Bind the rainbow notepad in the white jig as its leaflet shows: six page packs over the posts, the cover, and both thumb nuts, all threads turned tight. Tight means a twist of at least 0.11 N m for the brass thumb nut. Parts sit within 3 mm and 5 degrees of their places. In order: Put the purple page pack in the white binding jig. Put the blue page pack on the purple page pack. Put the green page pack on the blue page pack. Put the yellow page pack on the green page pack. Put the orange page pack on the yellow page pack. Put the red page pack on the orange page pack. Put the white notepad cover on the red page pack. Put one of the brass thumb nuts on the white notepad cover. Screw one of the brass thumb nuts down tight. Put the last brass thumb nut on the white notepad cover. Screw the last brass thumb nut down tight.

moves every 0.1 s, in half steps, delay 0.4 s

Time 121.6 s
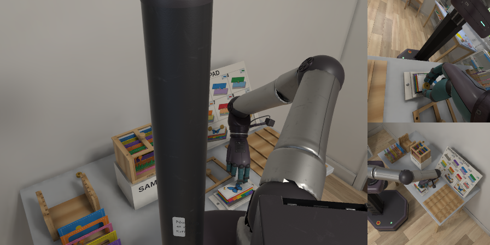C535 R549690439500600500494500400016t515531625i524562626m506563626r490540566l479539560e579581409

R501500496500562500500r500500497l501501497
R501500496500584500500
R501500496500606502500r500500497l500500498
R500500498500622502500l500500498
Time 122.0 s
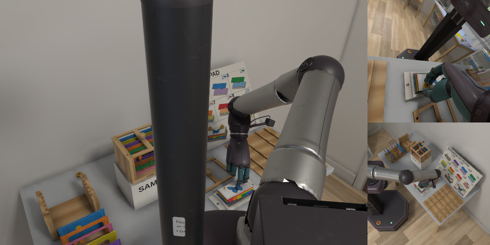C535 R549690439500600500492500400015t515533624i524562625m506562625r490540564l479539558e579581409

R500500498500634502500r499500497l500500498
R500498498500638500500
R500498498502638500500r500501498l500501498
R500500498502638502500
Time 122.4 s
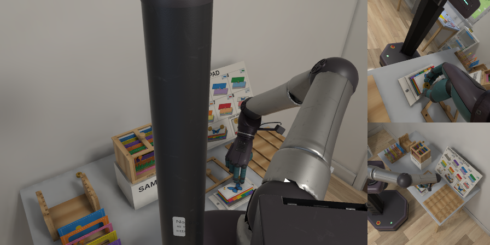C535 R549690439501600500449500414015t515532624i524562625m506562625r491540560l479540555e587581404

R500500498502638502500
R500498498502638502500r499501499l500501499
R500498498500636500500
R502500498500634500500
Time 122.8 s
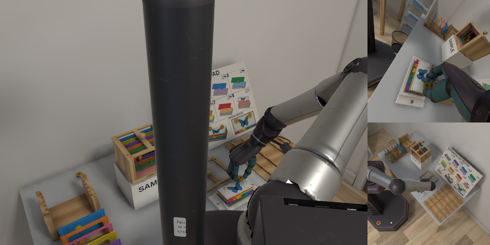C535 R549690439501600500403501476015t515532624i524562625m506562625r490540558l479540552e598575393

R502500498502624500500r500502499e516506484
R502500498502614500500
R504500497502606498500e510532513
R502498498500602498500
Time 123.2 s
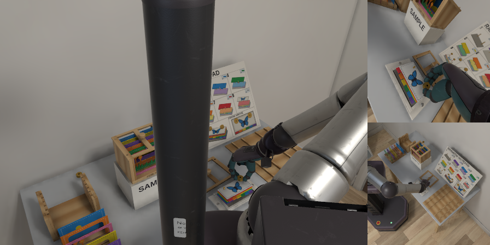C535 R548690439500600499422500562015t515532624i524562625m506562625r490541556l478542551e605568381

R500500498500598498500e489542542
R500500498500598498500
R500500498500598498500e469546558
R500498498500600498500
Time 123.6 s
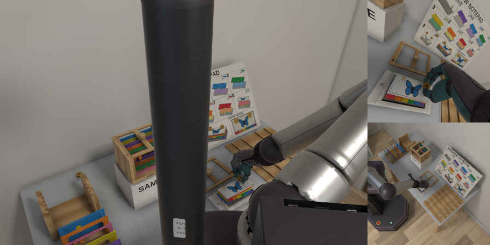C535 R549690439499600500471500596015t515532624i524562625m506562625r490543555l478542551e606571381

R500498498500610498500e456554566
R500498498500620498500
R500500498500628498500
R500500498500632498500e451566557
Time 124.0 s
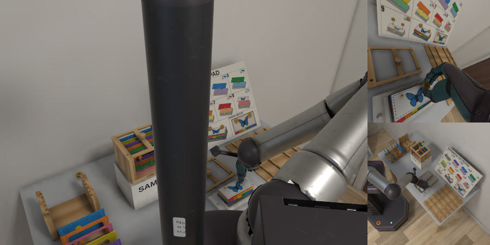C535 R549690439499600500529500596015t515533624i524562625m506562625r490543555l478542551e604578389

R499500496500634498500
R499500496498636498500
R501500496498636500500e463534529
R500500498498636500500e465506523
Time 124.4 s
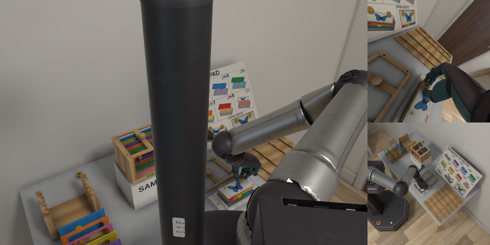C535 R549690439499600500589501546015t515532624i524562625m506562625r490543555l478542551e594590402

R500498498500636500500
R500498498500634500500
R500498498500618500500
R500500498500596502500
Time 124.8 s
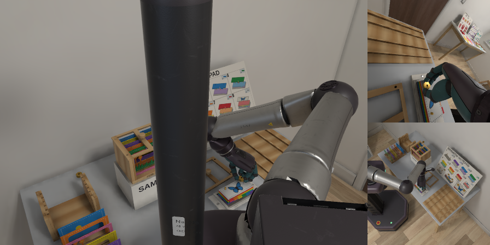C535 R549690439500600500595500468015t515533624i524562625m506562625r490543555l478542551e588596407

R500500498500560502500
R502500498500530502500
R502498498
R502498498500502500500
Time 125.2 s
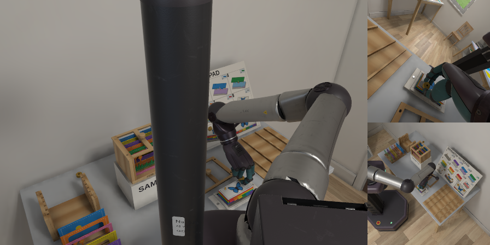C535 R549690439501600500546500411015t515533624i524562625m506562625r490543555l478542551e589600407

hold
hold
Rt501507498i499497499m500497499
Rt500502500i500499500m500499500
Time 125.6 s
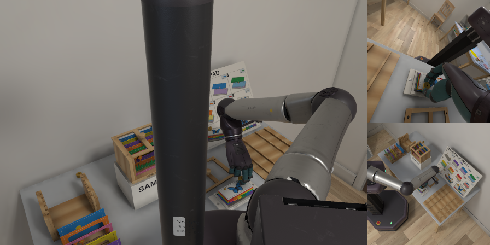C535 R549690439500600500528500404015t515533624i524562625m506562625r490543555l478542551e591601406

Rt500499500i500501500m500501500
Rt500497500i500504500m500504500
Rt500494500i500506500m500506500
Rt501494500r500499502l500499501
Rr500498506l500498505
Rr500499504l500499504
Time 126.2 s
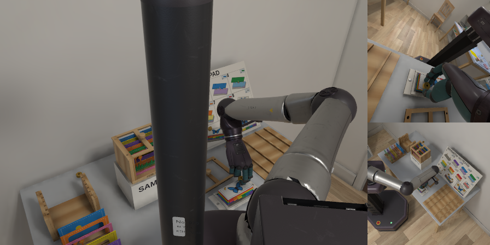C535 R549690439500600500528500404017t514531625i524563625m506563625r490543555l478542551e591601406

R500498498500496500500r500499506l501499506
R500490498500482500500r500499505
R500484498500464500500l501499504
R500486498500438500500r500500502l500500502
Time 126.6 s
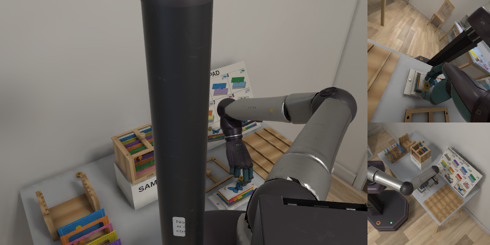C535 R549690439500600500528500404029t515525625i524568625m506568625r490541559l478540554e591601406

R500492498500416500500r500500502l500500501
R500496498500394500500r500500501
R500498500502378500500e482462504
R500498498502370498500
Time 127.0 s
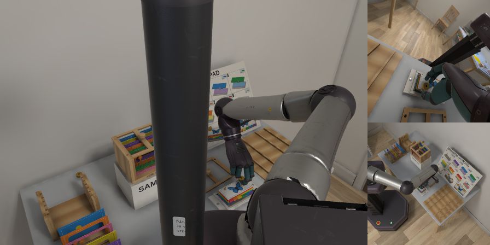C535 R549688439500600500545500411029t515524624i524568625m506569625r490540565l479539559e589598407

R500498498500368498500
R500498498500368498500e512450480
R500498498500368500500
R502498498500368500500
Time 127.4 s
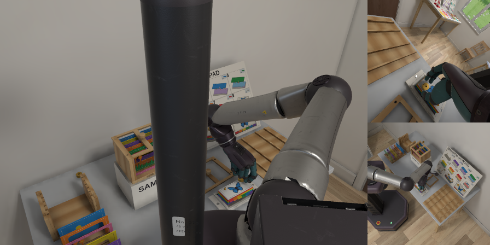C535 R549688439499600500587501451029t515524624i524568625m506569625r490540566l479539559e586593408

R499498496500370500500e542444450
R499498496500376500500
R499498496500384500500e550456439
R501498496502394500500
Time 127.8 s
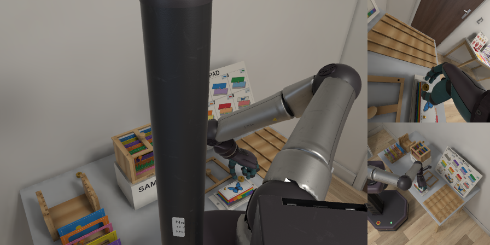C535 R549688439500600500596500527029t515524624i524568625m506569625r490540566l479539559e588585405

R502498498502402502500
R502498498500406502500e544468438
R502500498500406502500
R502500500500406502500
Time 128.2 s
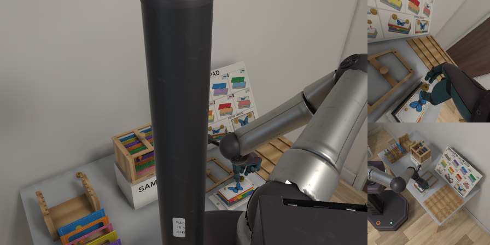C535 R549688439501600500546500589029t515524624i524568625m506569625r490540566l479539559e597574394

R504498499500406502500
R504498499500400502500
R502498500500394502500
R504498501500384502500
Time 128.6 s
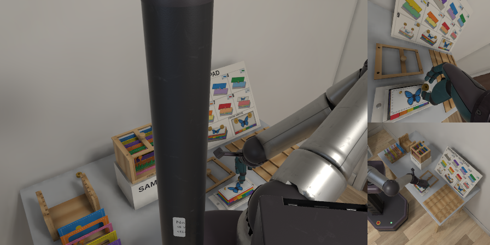C535 R548688439501600500491500600029t515524624i524568625m506569625r490540566l479539559e603568384

R504498501500376500500e504520512
R506500499500370500500
R504498499500368500500
R502498502498368500500e476548560
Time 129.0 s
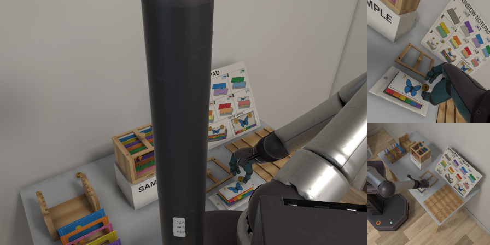C535 R548688439500600500441500581029t515524624i524568625m506569625r490540566l479539559e604566381

R502498502498368500500
R500498502498368500500
R500498502498372500500
R498498502498380500500
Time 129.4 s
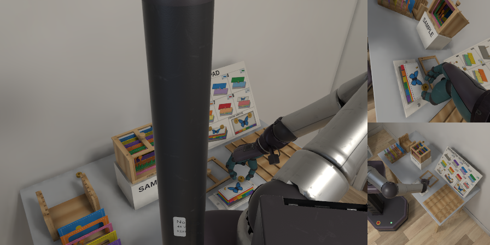C535 R549688439501600501401500516029t515524624i524568625m506569625r490540566l479539559e604570384

R498500502498392498500
R498504502498414498500
R498508502498438498500
R498508502498464500500
